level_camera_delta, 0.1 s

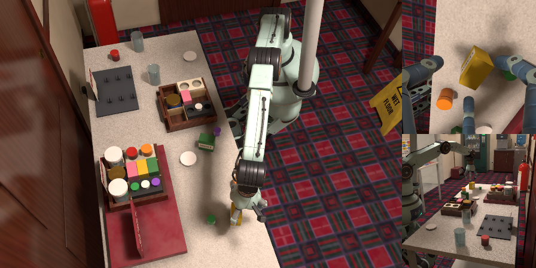R 134 1162 474, 0 100 -1, -100 0 5, 78, tips 0 -47 146, 41 23 146, -41 23 146. Base. Camera 1260, 0 83 55, 100 0 0

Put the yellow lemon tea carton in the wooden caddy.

R499502501500500500501t500498500i501501500m499501500 B500500500
